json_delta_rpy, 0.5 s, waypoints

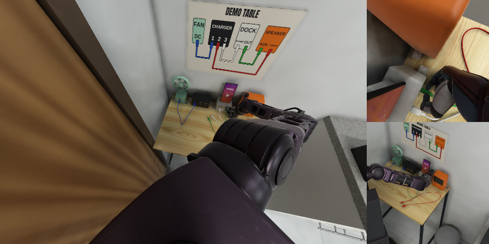R 253 -578 880, 83 15 -54, -48 -32 -82, 4, tips 13 26 90, 15 46 92, 5 38 52, -9 36 46, -18 35 42. Base. Head -42 60. Camera 98 -49 1560, 37 -33 -87, -67 -74 0

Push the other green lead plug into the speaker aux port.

{"arm": {"position": {"x": -15.3, "y": 2.4, "z": 19.4}, "grip": 0.16, "thumb": {"thumb_x": 2.1, "thumb_y": -3.7, "thumb_z": 0.4}, "index": {"index_x": -1.4, "index_y": 10.4, "index_z": -1.2}, "middle": {"middle_x": 0.0, "middle_y": -1.1, "middle_z": 9.0}, "ring": {"ring_x": 0.1, "ring_y": -2.8, "ring_z": 7.7}, "little": {"little_x": 0.8, "little_y": -2.7, "little_z": 6.9}}, "base": {"forward": -0.1, "left": 0.1, "turn_left": 0.0}, "head": {"pan": 0.1, "tilt": -0.1}}
